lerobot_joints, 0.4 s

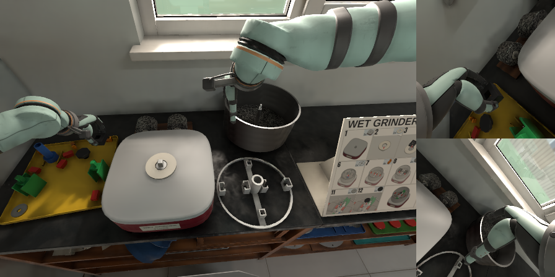R joints 118 60 -93 115 -130 83 -118, 512 -95 271, -1 0 -100, 100 0 -1, 81, tips 13 -10 103, 18 89 104, 3 90 105. L joints 58 74 -54 101 76 -63 60, 574 311 114, 1 0 -100, -100 10 -1, 35, tips 13 -16 104, 17 -64 105, 3 -64 105. Torso joints 220. Base. Camera 158 -6 560, 65 -7 -75, -8 -100 1
{"right_j1.pos": 118.2, "right_j2.pos": 59.7, "right_j3.pos": -93.1, "right_j4.pos": 115.1, "right_j5.pos": -130.0, "right_j6.pos": 83.5, "right_j7.pos": -118.1, "right_grip.pos": 100, "right_thumb_x.pos": 12.6, "right_thumb_y.pos": -10.3, "right_thumb_z.pos": 103.3, "right_index_x.pos": 17.8, "right_index_y.pos": 89.0, "right_index_z.pos": 104.3, "right_middle_x.pos": 3.4, "right_middle_y.pos": 89.6, "right_middle_z.pos": 105.3, "left_j1.pos": 58.4, "left_j2.pos": 74.0, "left_j3.pos": -53.9, "left_j4.pos": 101.2, "left_j5.pos": 75.6, "left_j6.pos": -63.4, "left_j7.pos": 60.0, "left_grip.pos": 43, "left_thumb_x.pos": 12.6, "left_thumb_y.pos": -16.4, "left_thumb_z.pos": 104.3, "left_index_x.pos": 17.1, "left_index_y.pos": -63.6, "left_index_z.pos": 105.1, "left_middle_x.pos": 3.2, "left_middle_y.pos": -63.6, "left_middle_z.pos": 105.2, "t1.pos": 219.6, "forward.pos": 0.0, "left.pos": 0.0, "turn_left.pos": 0.0}

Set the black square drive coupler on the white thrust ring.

{"right_j1.pos": 118.2, "right_j2.pos": 59.7, "right_j3.pos": -93.1, "right_j4.pos": 115.0, "right_j5.pos": -130.0, "right_j6.pos": 83.4, "right_j7.pos": -118.1, "right_grip.pos": 100, "right_thumb_x.pos": 12.6, "right_thumb_y.pos": -10.3, "right_thumb_z.pos": 103.3, "right_index_x.pos": 17.8, "right_index_y.pos": 89.0, "right_index_z.pos": 104.3, "right_middle_x.pos": 3.4, "right_middle_y.pos": 89.6, "right_middle_z.pos": 105.3, "left_j1.pos": 61.9, "left_j2.pos": 76.0, "left_j3.pos": -51.4, "left_j4.pos": 109.0, "left_j5.pos": 93.0, "left_j6.pos": -62.1, "left_j7.pos": 33.8, "left_grip.pos": 25, "left_thumb_x.pos": 13.9, "left_thumb_y.pos": -36.1, "left_thumb_z.pos": 99.3, "left_index_x.pos": 16.8, "left_index_y.pos": -50.1, "left_index_z.pos": 102.3, "left_middle_x.pos": 3.5, "left_middle_y.pos": -55.2, "left_middle_z.pos": 103.1, "t1.pos": 219.5, "forward.pos": 0.0, "left.pos": 0.0, "turn_left.pos": 0.0}
